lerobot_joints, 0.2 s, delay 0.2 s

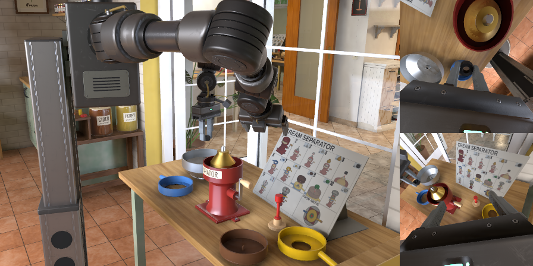R joints 100 64 -126 129 -13 -13 83, 487 -220 377, 46 63 -63, 81 -59 0, 100. L joints 92 14 -114 120 -69 -9 137, 397 113 267, 0 0 -100, -84 -55 0, 29. Torso joints 915. Base. Camera 28 -1229 678, 24 93 -28, 97 -25 0
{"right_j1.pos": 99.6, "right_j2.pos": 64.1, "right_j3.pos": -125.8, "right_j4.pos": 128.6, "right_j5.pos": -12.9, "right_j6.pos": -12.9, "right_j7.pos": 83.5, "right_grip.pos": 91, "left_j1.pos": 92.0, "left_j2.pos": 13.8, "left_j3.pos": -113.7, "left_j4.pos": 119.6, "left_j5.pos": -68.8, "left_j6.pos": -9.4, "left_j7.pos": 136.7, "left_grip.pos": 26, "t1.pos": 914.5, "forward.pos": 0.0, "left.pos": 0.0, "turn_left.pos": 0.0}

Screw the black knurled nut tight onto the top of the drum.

{"right_j1.pos": 76.2, "right_j2.pos": 61.2, "right_j3.pos": -121.7, "right_j4.pos": 120.1, "right_j5.pos": 7.1, "right_j6.pos": 1.2, "right_j7.pos": 59.9, "right_grip.pos": 91, "left_j1.pos": 94.5, "left_j2.pos": 3.3, "left_j3.pos": -110.3, "left_j4.pos": 106.4, "left_j5.pos": -69.4, "left_j6.pos": -1.2, "left_j7.pos": 135.1, "left_grip.pos": 1, "t1.pos": 914.2, "forward.pos": 0.0, "left.pos": 0.0, "turn_left.pos": 0.0}
